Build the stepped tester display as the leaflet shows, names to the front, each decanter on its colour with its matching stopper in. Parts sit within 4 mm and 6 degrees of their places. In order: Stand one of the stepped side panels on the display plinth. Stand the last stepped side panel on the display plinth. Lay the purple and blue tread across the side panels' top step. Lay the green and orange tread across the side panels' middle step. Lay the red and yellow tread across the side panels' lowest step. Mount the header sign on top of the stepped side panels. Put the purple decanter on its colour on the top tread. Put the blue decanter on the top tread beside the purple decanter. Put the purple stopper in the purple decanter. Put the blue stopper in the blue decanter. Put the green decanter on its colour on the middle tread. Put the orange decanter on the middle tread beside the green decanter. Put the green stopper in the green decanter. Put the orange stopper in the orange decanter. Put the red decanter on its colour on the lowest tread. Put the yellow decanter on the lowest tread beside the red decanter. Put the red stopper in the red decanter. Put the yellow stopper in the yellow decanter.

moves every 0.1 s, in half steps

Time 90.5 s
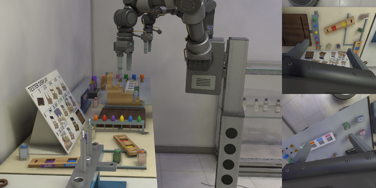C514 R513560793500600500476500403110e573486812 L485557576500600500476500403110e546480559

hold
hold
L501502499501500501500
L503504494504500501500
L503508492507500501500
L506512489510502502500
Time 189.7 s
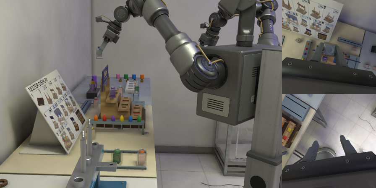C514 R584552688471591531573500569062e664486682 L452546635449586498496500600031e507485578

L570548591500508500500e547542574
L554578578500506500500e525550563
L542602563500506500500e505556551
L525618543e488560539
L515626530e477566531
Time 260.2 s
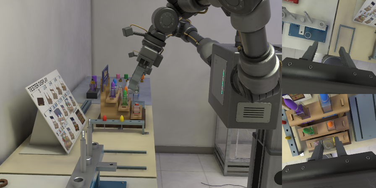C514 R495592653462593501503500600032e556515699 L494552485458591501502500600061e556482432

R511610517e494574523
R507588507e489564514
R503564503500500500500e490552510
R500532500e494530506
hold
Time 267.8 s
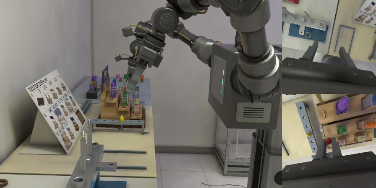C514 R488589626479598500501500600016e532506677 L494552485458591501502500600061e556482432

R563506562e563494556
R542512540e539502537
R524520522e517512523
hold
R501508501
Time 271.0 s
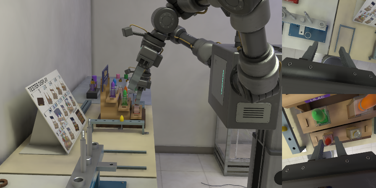C514 R498607636479598500501500600031e536515686 L494552485458591501502500600061e556482432

R501476499
R499454496
R495428486
R488416470
R479430450e486444452
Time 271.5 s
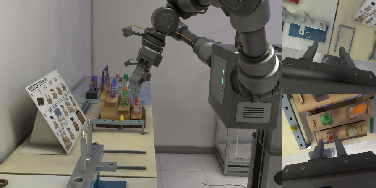C514 R497594633479598500502501600031e538508684 L494552485458591501502500600061e556482432

R470458432
R460496413
R456524400
R455544396
R456550398e426520399
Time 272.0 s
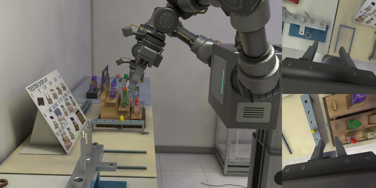C514 R487593612480598500502500600031e524504665 L494552485458591501502500600061e556482432

R464562412
R473568432
R483564463
R492550486
R499528499
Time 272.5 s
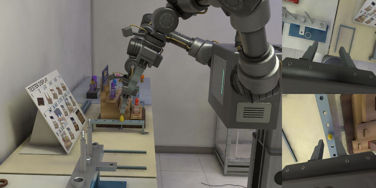C514 R481608598480598500502500600031e512513650 L494552484458591501502500600061e556482432

R501512501
hold
hold
hold
R499516501
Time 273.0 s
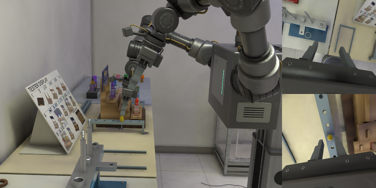C514 R481609598479598500501500600031e512514650 L494552484458591501502500600061e556482432

R500534503501500501500
R500542503
R500536503500500500468
R500522503500500500500
hold
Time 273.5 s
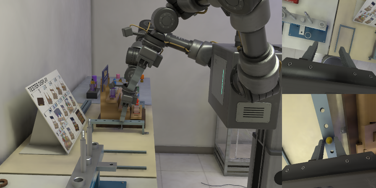C514 R481617598479598501501500600022e509519649 L494552484458591501502500600061e556482432

hold
R500500500
hold
R500496500
R500474500e509476497
R500446500
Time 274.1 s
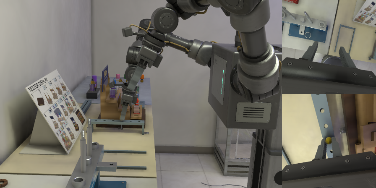C514 R481614598479598501501500600016e510518649 L494552485458591501502500600061e556482432

R501410501
R503386509
R508380528
R518394553e560434550
R526420584e568452576
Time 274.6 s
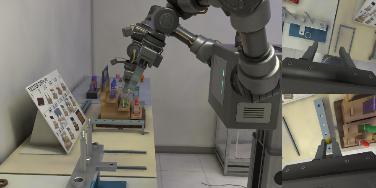C514 R483588605478598501501500600016e520502656 L494552484458591501502500600061e556482432

R531450609e572476594
R537482626e575504608
R541502631
R541516631
R538520628
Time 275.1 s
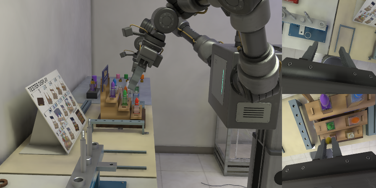C514 R493586636479598500501500600016e539503682 L494552485458591501502500600061e556482432

R537522618e578544586
R531522604e571542570
R522524571e549534547
R512526538
R503518514
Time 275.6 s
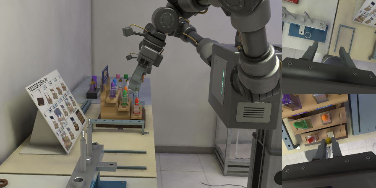C514 R498592655479598500501500600016e553513698 L494552485458591501502500600061e556482432

R500508503
hold
hold
hold
R500506503499500499500
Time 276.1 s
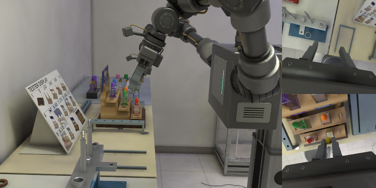C514 R498593655479598501501500600016e554514698 L494552485458591501502500600061e556482432

R500514503
R500528503
R500538500
R500544500
R500542500
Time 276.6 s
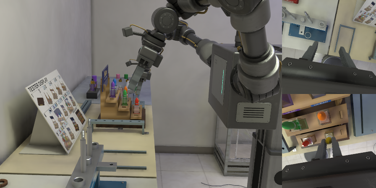C514 R498601656480598500501500600016e552517699 L494552485458591501502500600061e556482432

R500536500
R501528499
R501522501
R503524500
R501528501
